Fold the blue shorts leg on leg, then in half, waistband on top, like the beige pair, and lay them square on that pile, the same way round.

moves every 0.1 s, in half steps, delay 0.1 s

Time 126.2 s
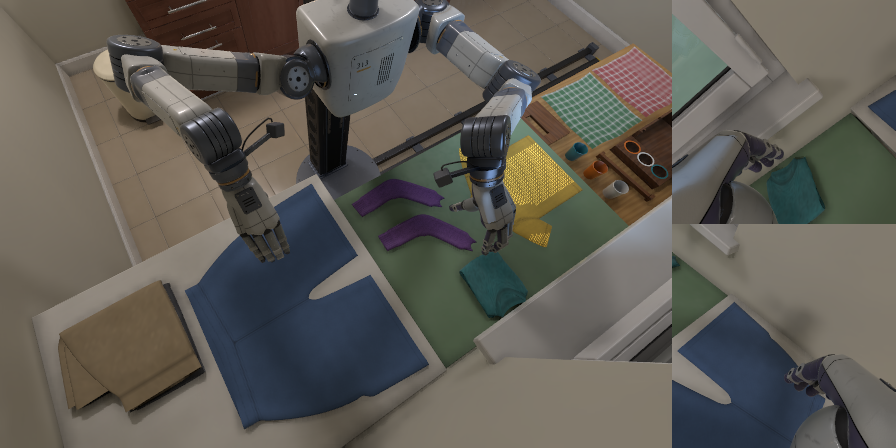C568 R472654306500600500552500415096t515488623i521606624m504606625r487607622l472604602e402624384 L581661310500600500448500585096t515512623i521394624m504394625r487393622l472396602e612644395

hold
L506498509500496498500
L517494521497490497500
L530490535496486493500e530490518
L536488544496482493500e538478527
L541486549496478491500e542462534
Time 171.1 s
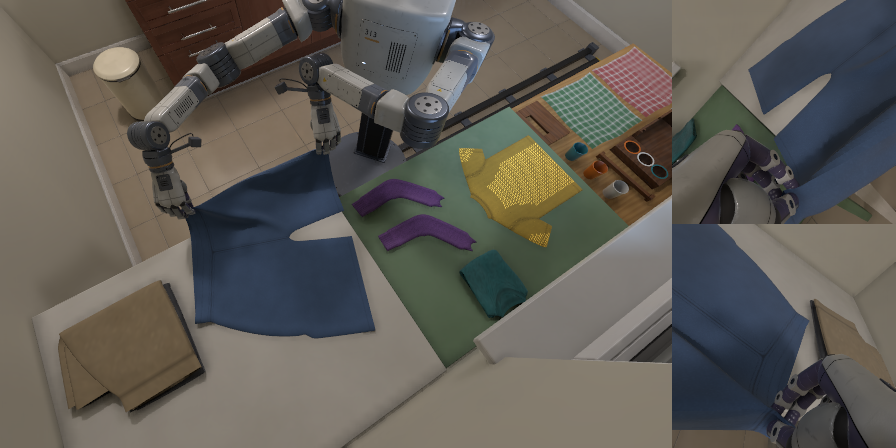C568 R401710342501600494522494403001t518543623i523559626m504558625r488552622l472553609e420675443 L495702391500600500478500597000t518454622i523440626m504446624r488449621l472447609e557643370

R507466476487500497500 L512436452e543440493
R507468474487500497500 L513436446e545424501
R508468472487500497500 L514436442e547410510
R508468470485500497500 L515436437e550408516
R509470465485500497500 L517438435e550430512
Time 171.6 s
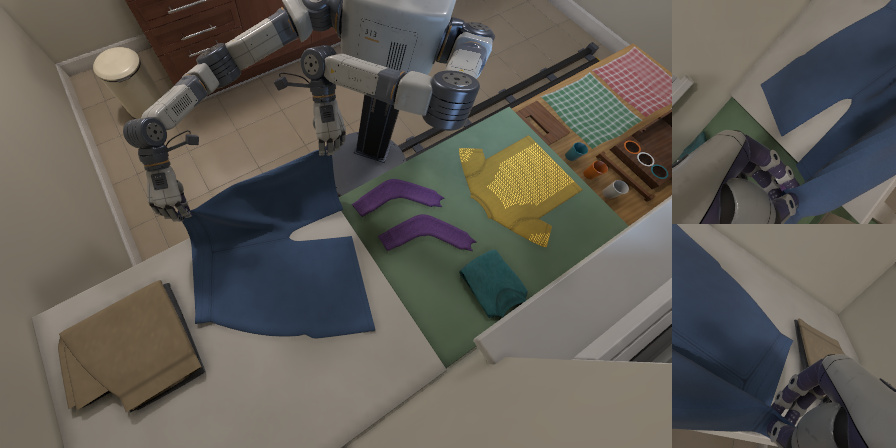C568 R403701335504598483522483404001t518543623i523559626m504558625r488552622l472553609e421674440 L499685378500600500478500597000t518454622i523440626m504446624r488449621l472447609e569622370

R509474463485500497500 L518442431e548456504
R510478461487500497500 L519448426
R510480461487500497500 L519456424
R510482461487500497500 L519460424
R511484463485500497500 L519466424
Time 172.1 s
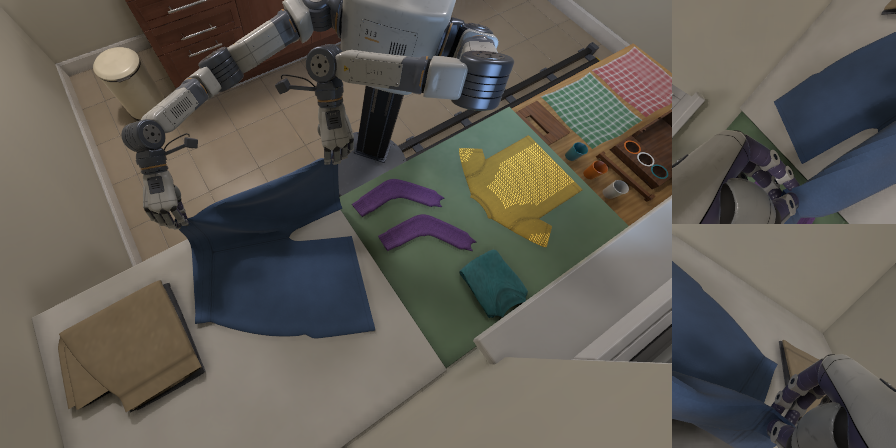C568 R405696327506596473522472406000t518543622i523559626m504558625r488552622l472553609e423673435 L502674363500600500478500597000t518454622i523440626m504446624r488449621l472447609e577616370

R511488463487502497500 L519472424
R511492463487502499500 L519480426
R509494463487500499500 L518484429e525500495
R509498465489500498500 L516490433
R508498470489500498500 L516492439
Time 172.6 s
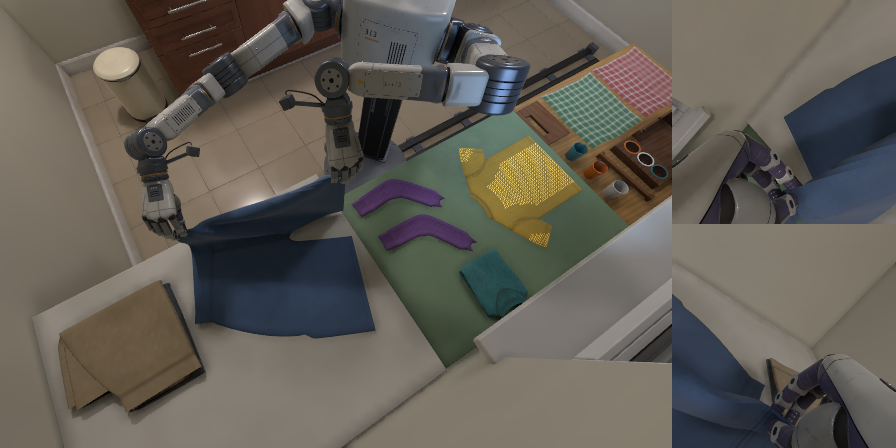C568 R407693317508592462521461410000t518543622i523559626m504558625r488552622l472553609e428673428 L507667344500600500478500597000t518454622i523440626m504446624r488449621l472447609e585616368

R507498474491500498500 L513496448
R506498478491500498500 L511498455
R503500487 L506500472
L503500487
hold
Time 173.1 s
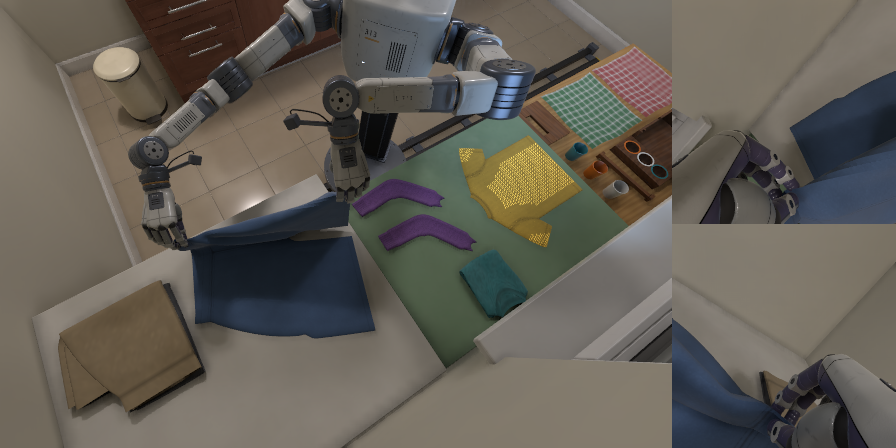C568 R409693311510590457520456413000t518543622i523559626m504558625r488552622l472553609e431673425 L509667334500600500478500597000t518454622i523440626m504446624r488449621l472447609e587618367

hold
hold
hold
hold
hold
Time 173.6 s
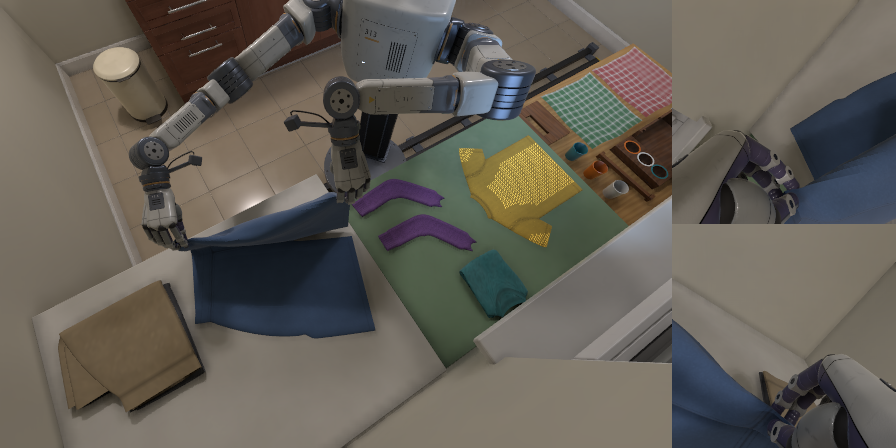C568 R409693311510590457520456413000t518543622i523559626m504558625r488552622l472553609e431673425 L510667334500600500478500597000t518454622i523440626m504446624r488449621l472447609e587618367

hold
hold
R498498502 L498500502
R497498507 L499500504 B502499502
R496498511500502500500 L499500506 B503498503
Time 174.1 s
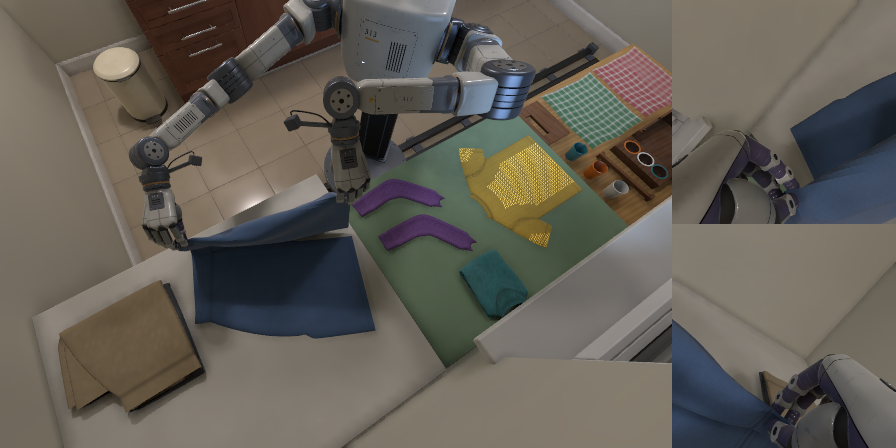C568 R409693312510590457520456413000t518543622i523559626m504558625r488552622l472553609e431673425 L510667334500600500478500597000t518454622i523440626m504446624r488449621l472447609e587618367

R497502513 L499500506500502500500 B504497505
R496502517500502500500 L496500511 B504496506
R495500524500502500500 L497498513500504500500 B505495507
R494498530500504500500 L497498517500504500500 B507495508
R493500534500506500500 L497500517500504500500 B508494510
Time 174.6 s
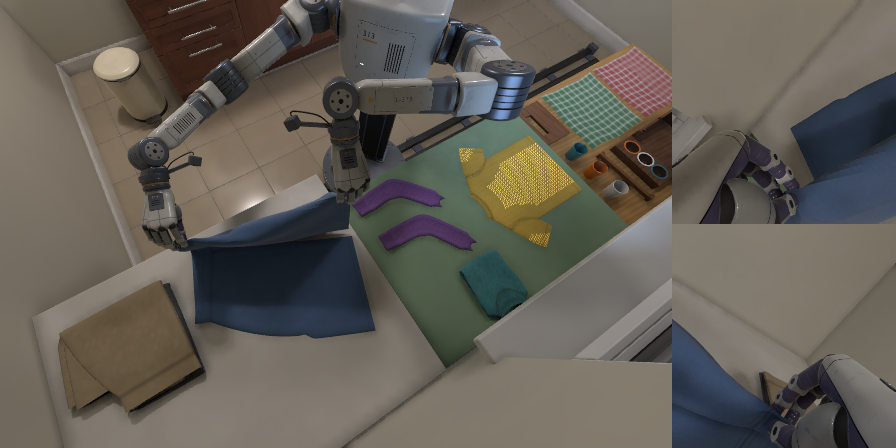C568 R409693311510590457521456413000t518543622i523559626m504558625r488552622l472553609e427675426 L509667334500600500477500597000t518454622i523440626m504446624r488449621l472447609e587618366

R495502534 L497502517500504500500 B508493511
R494502538500504500500 L496500521500506500500 B509492512
R491498543500506500500 L497498523500506500500 B510492513
R492500547500506500500e469508556 L497498523500506500500e505490505 B510491514
R492500547500506498500 L497500523500506500500 B510490514
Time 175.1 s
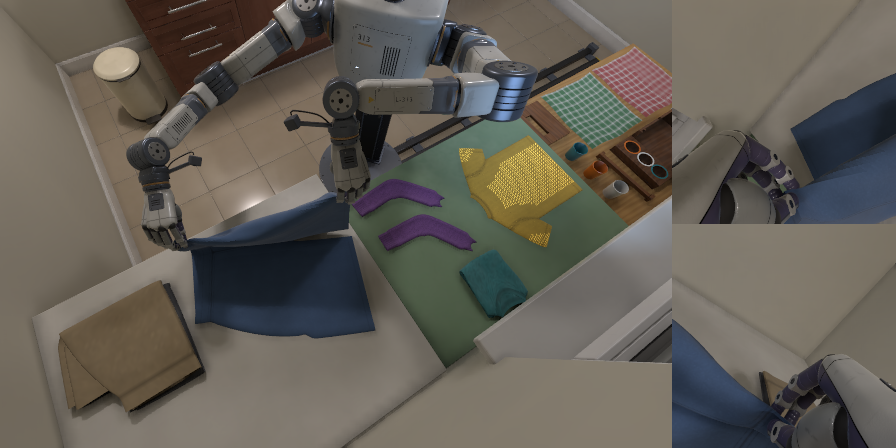C568 R409693311509590457520456413000t518543622i523559626m504558625r488552622l472553609e415680429 L510667334500600500477500597000t518454622i523440626m504446624r488449621l472447609e587617365

R492500551500506498500 L498500527500508500500 B511489515
R493500553500508500500 L496500528500508500500 B512489516
R492502551502508500500 L497500525502508500500 B513488517
R492500551500508500500 L499500525502506500500 B512488517
R491500555500506498500 L498498527500508500500 B512487518
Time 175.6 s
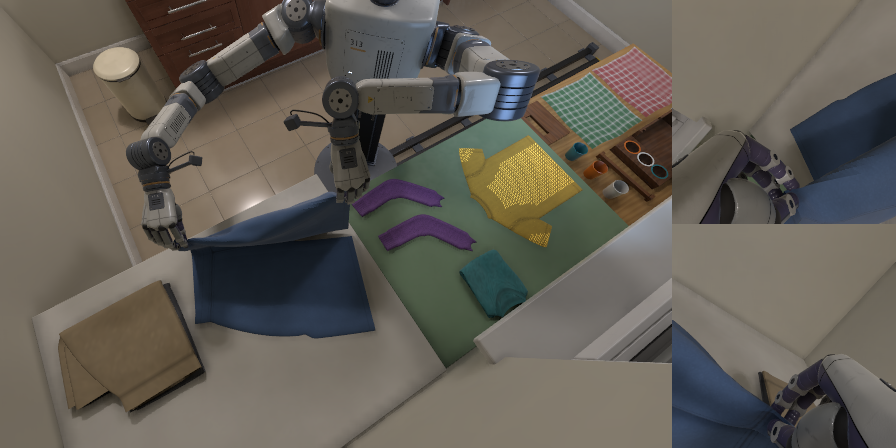C568 R409693311510590457520456412000t518543622i523559626m504558625r488552622l472553609e404681431 L510667333500600500477500597000t518454622i523440626m504446624r488449621l472447609e587616364

R492500557500506500500 L496498529500508500500 B512487518
R493498555500508500500 L498498529500508500500 B513487517
R495500552500508500500 L499500525502508500500 B512487517
R494500550500508500500 L499502523500508500500 B511487517
R493498553500506500500 L497498525500508500500 B511487517
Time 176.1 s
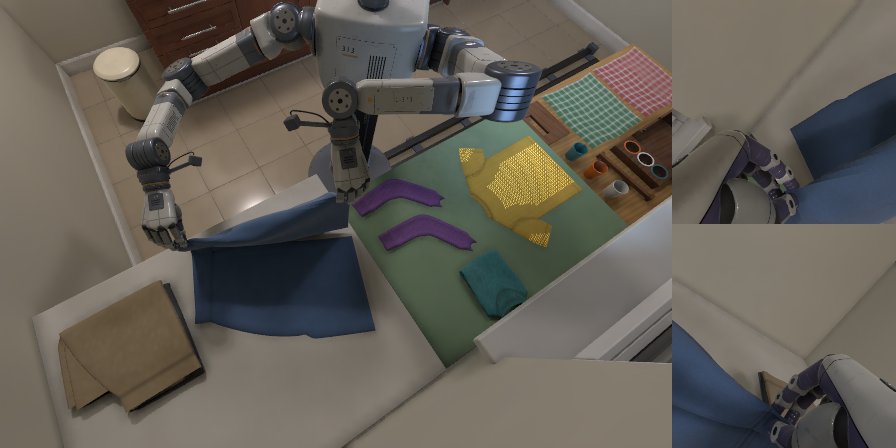C568 R409693311510590457520456413000t518543622i523559626m504558625r488552622l472553609e394680432 L509667333500600500477500597000t518454622i523440626m504446624r488449621l472447609e587615363

R492498551500506500500 L500498527500506500500 B511487517
R494500548502506500500 L501500522500506500500 B511487517
R495502546502508500500 L500502520500506500500e507492505 B510488516
R495500544 L500500518500508500500 B509488515
R495498542500506500500 L500498520 B508489514
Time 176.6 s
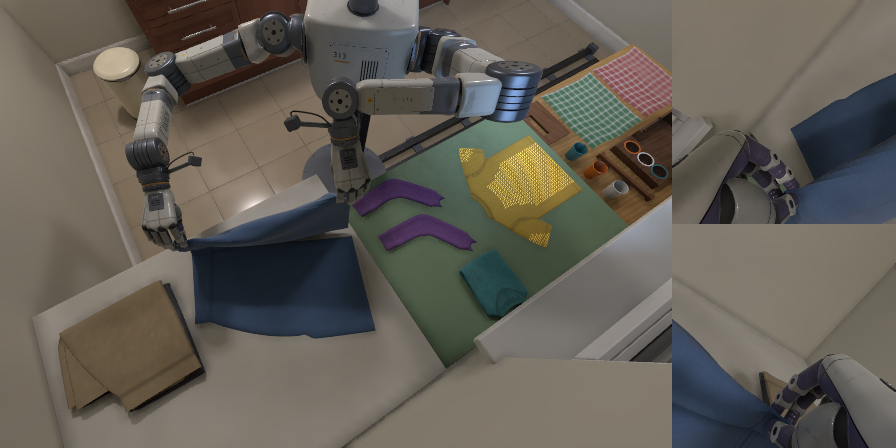C568 R409693311510590458520456412000t518543622i523559626m504558625r488552622l472553609e382673432 L509667333500600500477500597000t518454622i523440626m504446624r488449621l472447609e587614363

R494498540500506500500 L500498520500506500500 B508489513
R497500535500506500500 L499500516500506500500 B508490512
R496500531500504498500 L501500514 B507491511
R498500527500504498500 L501500512500504500500 B506491510
R498500527500504500500 L501498512500504500500 B505492509
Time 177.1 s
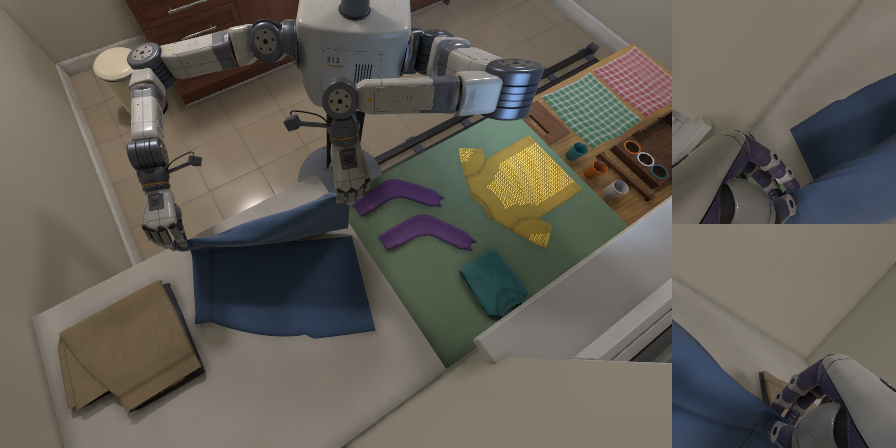C568 R409693311510590457520456413000t518543622i523559626m504558625r488552622l472553609e377668432 L509667333500600500477500597000t518454622i523440626m504446624r488449621l472447609e587613363

R499500523500504500500 L500498510500504500500 B504494508
R497500517 L500500508 B503495507
R499500515500502500500 L501500506500502500500 B503496505
R499498513 L501500506500502500500 B502497503
B501498502
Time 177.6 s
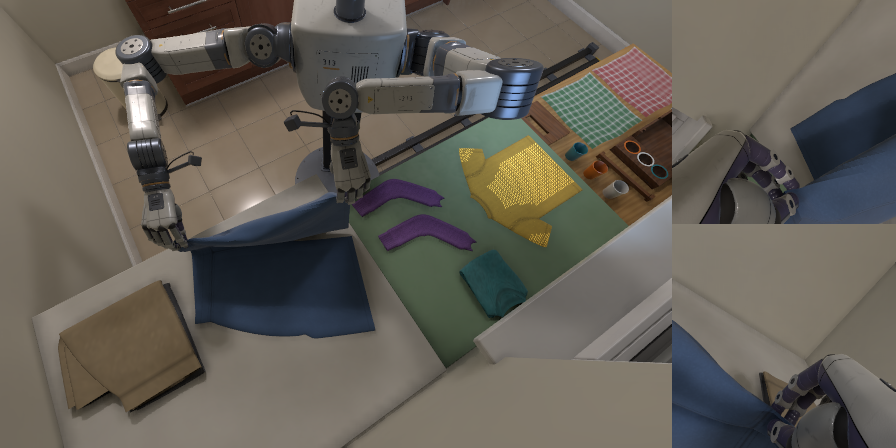C568 R409693311510590457520456413000t518543622i523559626m504558625r488552622l472553609e373662431 L509667334500600500477500597000t518454622i523440626m504446624r488449621l472447609e587613363

hold
hold
hold
hold
hold
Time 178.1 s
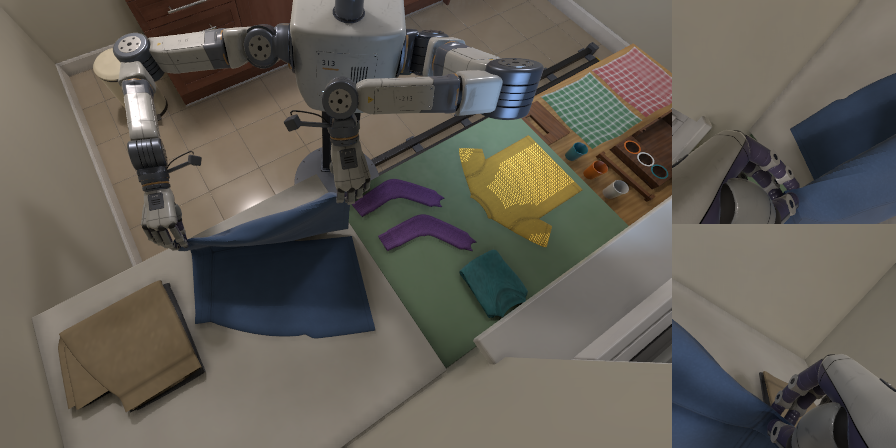C568 R409693311510590457520456413000t518543622i523559626m504558625r488552622l472553609e372661431 L509667334500600500477500597000t518454622i523440626m504446624r488449621l472447609e587613363

hold
R502502491502500502500 L504502483
R506502480506500501500 L509502465
R506504472509500502500 L514506450502500502500
R507504468511500502500 L514508442
R507506468511500504500 L515512437
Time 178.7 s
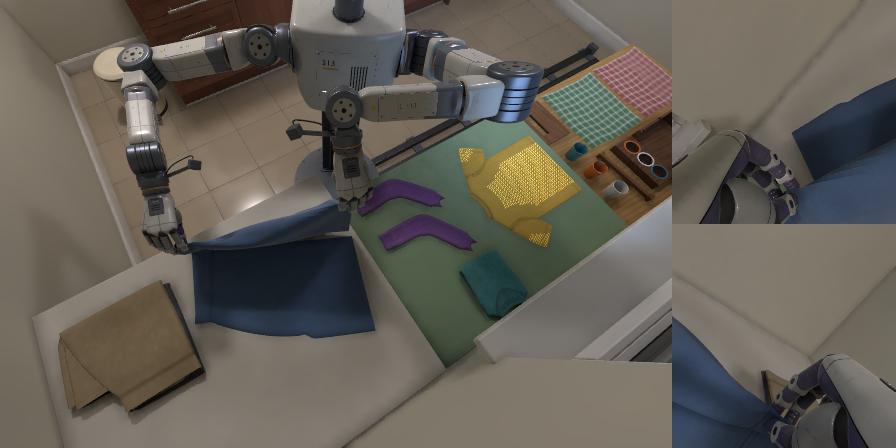C568 R409694308509592461521460411000t518543622i523559626m504558625r488552622l472553609e373666427 L511668327500600501477499597000t518454622i523440626m504446624r488449621l472447609e588615362

R509506465513500503500 L515514435502500500500
R509508463513502503500 L516520431e502520491
R510510461515502503500 L518526429e502522489
R510514459515500503500 L519534424e499526488
R510516459515500505500 L519538426500500502500e499532486
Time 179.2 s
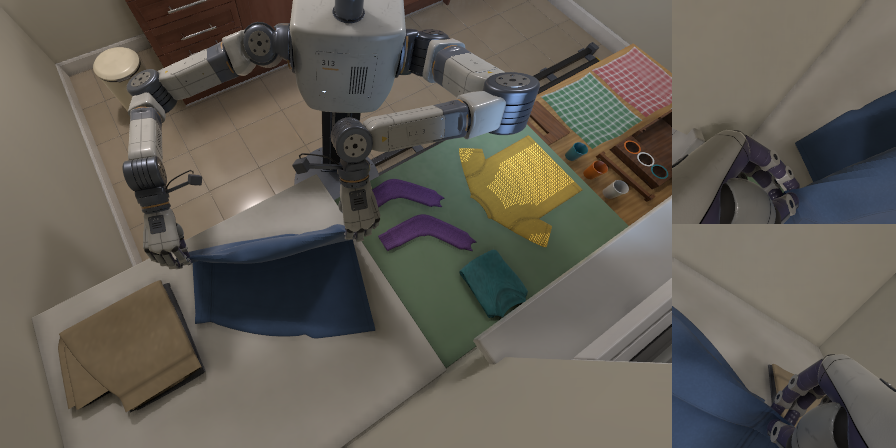C568 R411696299507596472521471407000t518543622i523559626m504558625r488552622l472553609e379676411 L515673310500600502477498597000t518454622i523440626m504446624r488449621l472447609e589622359

R510520459515500505500 L519544426502500502500e497534486
R510522459515500505500 L518550429e493536485
R510524461515500505500 L516556431
R511528463515500505500 L515560435500500500500
R509528465515500505500 L514564440
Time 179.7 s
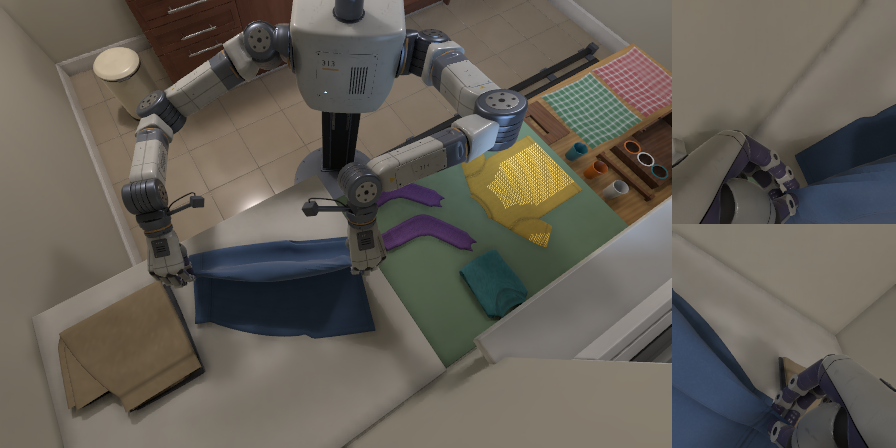C568 R414702290503599485523485404000t518543622i523559626m504558625r488552622l472553609e386679397 L519685293499600504477496597000t518454622i523440626m504446624r488449621l472447609e587630356

R507530468515500503500 L513566446502500502500
R508530470515500503500 L512568452
R506532472515502503500 L511568457e487540488
R507532476513500505500 L509568463500500500500e486536491
R506532478513500503500 L507566468e484534491
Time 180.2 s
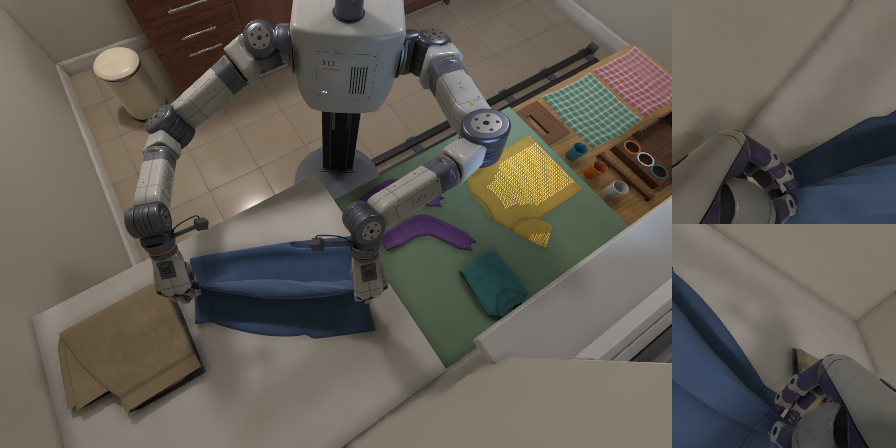C568 R415708284501600496522496403000t518543622i523559626m504558625r488552622l472553609e392680388 L522699283499600506477494597000t518454622i523440626m504446624r488449621l472447609e585639353

R504530483511500504500 L507564474
R503528483511502504500 L506558478500500502500
R503524487509500504500 L505552485
R502520491509500502500 L504544489
R501512496 L503528493500500500500
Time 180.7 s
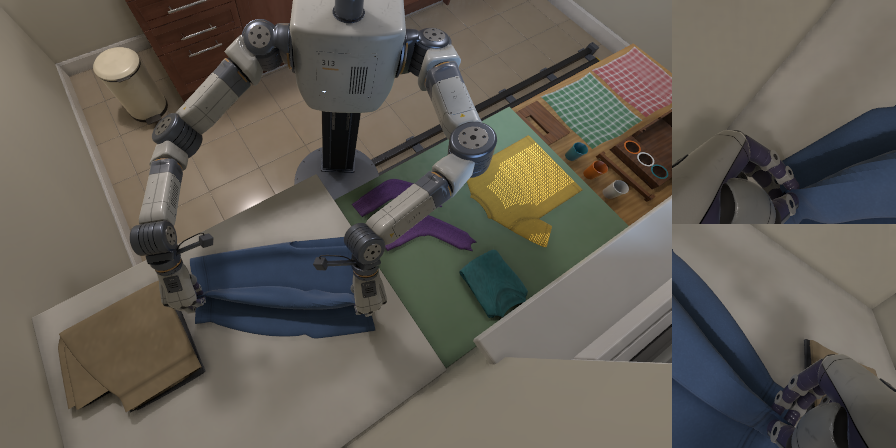C568 R416715280498600506523506403000t518543622i523559626m504558625r488552622l472553609e399680381 L523714277498600507478493597000t518454622i523440626m504446624r488449621l472447609e581648351

hold
hold
hold
R499496504 L497490513
R498492511 L493478526
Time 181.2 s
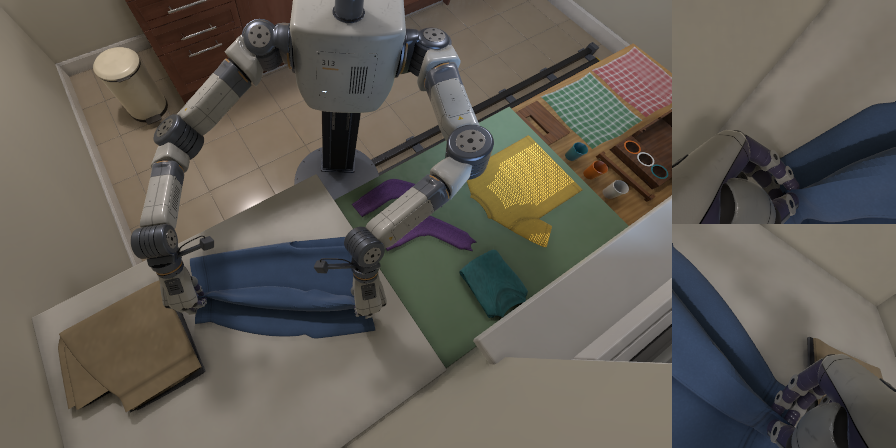C568 R416716280498600507522507403000t518543622i523559626m504558625r488552622l472553609e400680380 L523716277498600507478493597000t518454622i523440626m504446624r488449621l472447609e581650351

R497486517498500498500 L490464539498500498500
R496482521 L492458547e520460508
R495480524 L488454552
R495480524 L487450556498500500500
R493480526498500498500 L486446558
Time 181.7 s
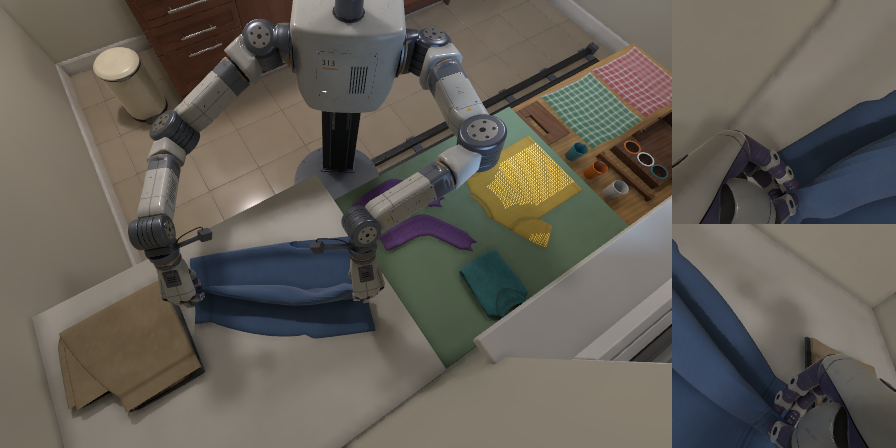C568 R415712284499600505523506403000t518543622i523559626m504558625r488552622l472553609e397680383 L521707286499600505478495597000t518454622i523440626m504446624r488449621l472447609e585643352

R493478526 L487444562498500498500
R492476528 L487442564
R494476528498500498500 L485442565498500498500
R494476528 L485442565e507458513
R496476528498500498500 L485444565e507456515
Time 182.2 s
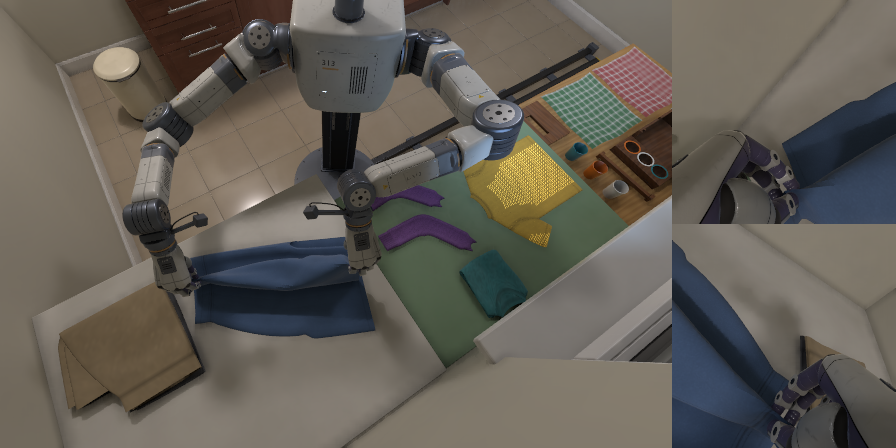C568 R414707291500600503522503403000t518543622i523559626m504558625r488552622l472553609e390679390 L517693303499600502477498597000t518454622i523440626m504446624r488449621l472447609e590632356

R493476526498500500500 L486444560498500500500
R493480526498500500500 L488446558
R495482524498500500500 L489450553498500498500
R494482522498500498500 L490456549
R496484517 L489462543
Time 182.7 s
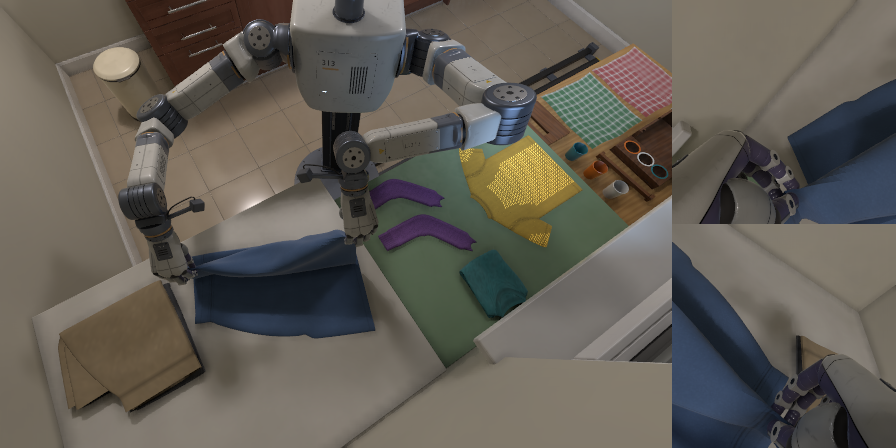C568 R413702297499600501522501403000t518543622i523559626m504558625r488552622l472553609e387677395 L515681315500600500477500597000t518454622i523440626m504446624r488449621l472447609e591625358

R497488513 L491470535
R499496504 L497488513500500500500
R501504496 L504510489
R503510487 L508526472
R504514483 L509534463502500500500e501516494
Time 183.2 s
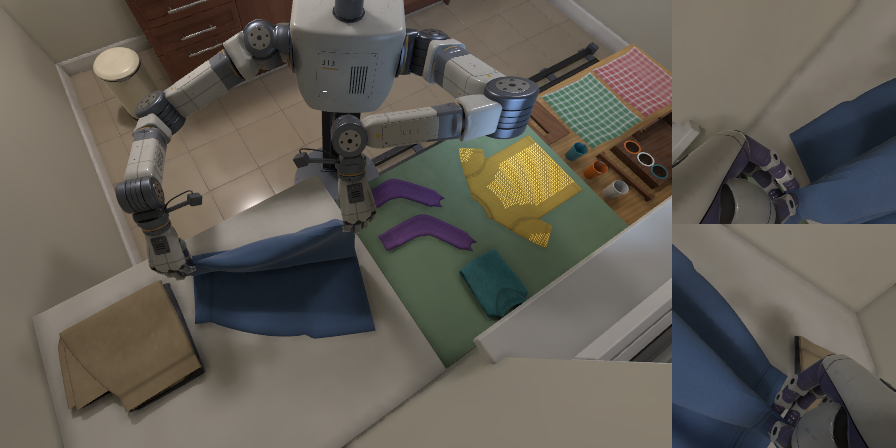C568 R412701298500600501522501403000t518543622i523559626m504558625r488552622l472553609e386677397 L514678319500600500477500597000t518454622i523440626m504446624r488449621l472447609e590622359

R504516483 L510538461
R504516483502500502500 L510540459502500500500
R504518483 L512542459502500502500
R506518480 L511542455
R504518481 L513542454
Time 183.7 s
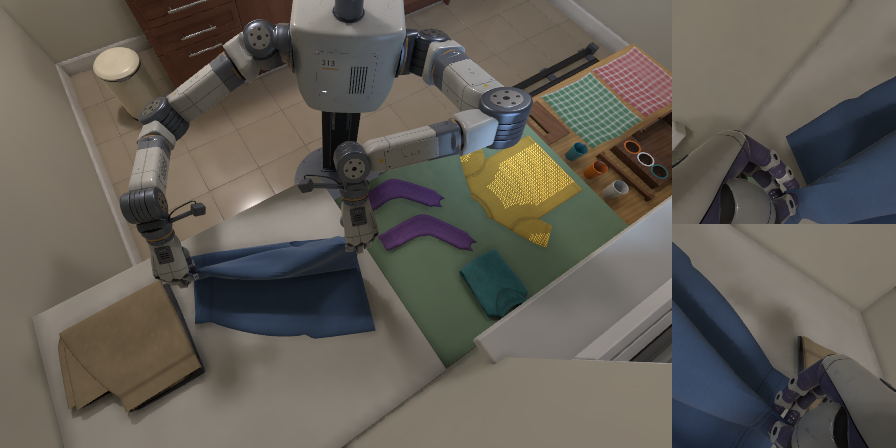C568 R413705294500600502523502403000t518543622i523559626m504558625r488552622l472553609e388678393 L516687309500600502477498597000t518454622i523440626m504446624r488449621l472447609e590628357

R504518481502500500500 L511540457500500500500
R503516483 L510538461
R504516483 L509536463
R505512485500500502500 L507532468502500502500e495516495
R503510487 L507526474
